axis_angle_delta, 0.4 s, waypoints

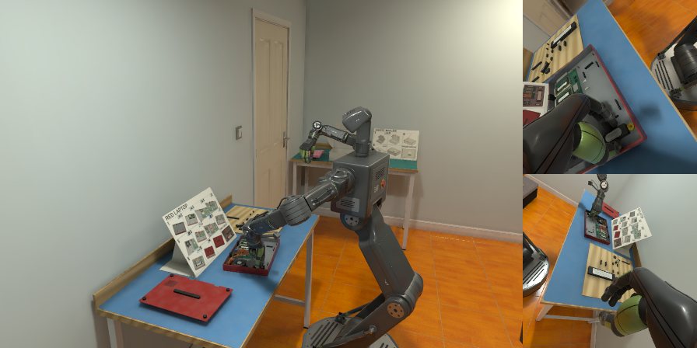R 482 -361 316, 0 0 -100, 13 99 0, 14, tips 15 32 124, 24 62 126, 7 62 125, -10 40 66, -21 39 60. L 302 404 29, -7 17 -98, -40 90 18, 20, tips 15 -28 124, 23 -64 125, 6 -63 124, -10 -43 56, -22 -42 51. Base. Camera -538 1553 877, 56 -78 -29, -81 -58 0

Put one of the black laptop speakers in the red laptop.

right position: 0.0 0.0 0.0; rotation: 0.99 0.15 -0.06 0.1; gripper: 1.5; thumb: 0.0 0.1 0.0; index: 0.0 -0.1 0.0; middle: 0.0 0.0 0.1; ring: 0.0 0.0 -0.1; little: 0.0 0.0 -0.1
left position: 0.0 -0.2 1.4; gripper: 2.1; thumb: 0.0 -0.1 0.0; index: 0.0 -0.1 0.0; middle: 0.0 -0.2 0.1; ring: 0.0 0.2 0.3; little: 0.0 0.2 0.4
base: 0.0 0.0 0.0
